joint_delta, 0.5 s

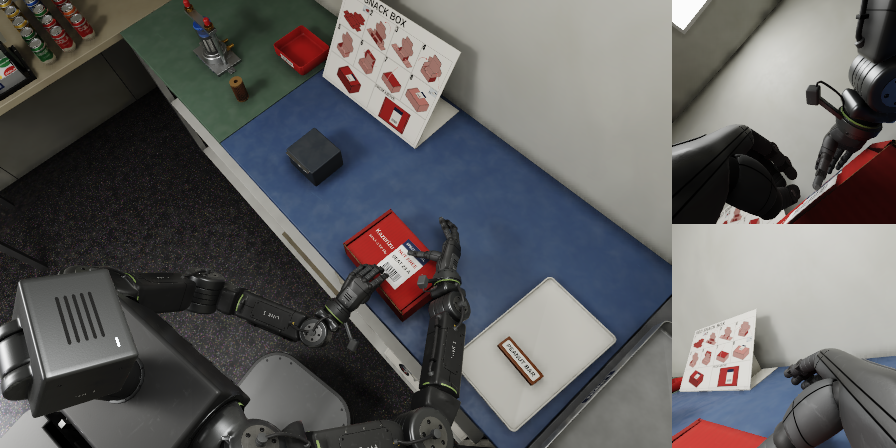R joints 43 40 -63 67 6 15 110, 648 -164 941, 30 85 -44, 94 -17 31, 81, tips 26 -23 98, 18 89 104, 4 89 106, -10 90 102, -24 88 86. L joints 25 2 -77 83 -75 -66 96, 489 -134 952, 87 -15 -47, -46 8 -88, 5, tips 13 -33 103, 19 -50 105, 3 -50 105, -10 -48 102, -23 -48 91. Torso joints 801. Base. Camera 223 -360 1979, 27 35 -90, 61 -78 -12

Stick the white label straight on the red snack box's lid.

R485481525474491519466496t469523504i500500500m500500500r500500500l500500500 L500500501498501501500506t500505501i499499500m500499500r500496500l500495500 B500500500
